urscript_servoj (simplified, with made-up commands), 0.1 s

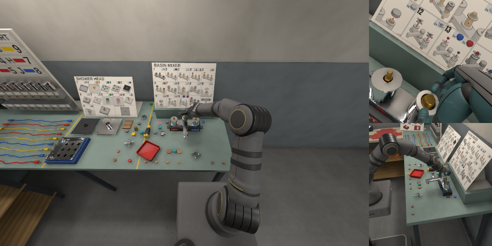R joints 13 40 33 98 -62 12 69, 583 157 905, 0 28 -96, 100 -1 0, 19, tips 14 16 91, 14 60 92, 5 37 55. Torso joints 559. Base. Head 0 50. Camera 17 159 1527, 64 0 -77, 0 -100 0
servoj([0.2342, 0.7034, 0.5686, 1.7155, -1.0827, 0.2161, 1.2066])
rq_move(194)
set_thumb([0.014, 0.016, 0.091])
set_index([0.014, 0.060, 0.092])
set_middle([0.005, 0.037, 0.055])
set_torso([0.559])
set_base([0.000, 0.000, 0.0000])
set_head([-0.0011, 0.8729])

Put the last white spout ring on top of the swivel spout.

rq_move(199)
set_thumb([0.014, 0.018, 0.091])
set_index([0.014, 0.059, 0.092])
set_middle([0.005, 0.038, 0.055])
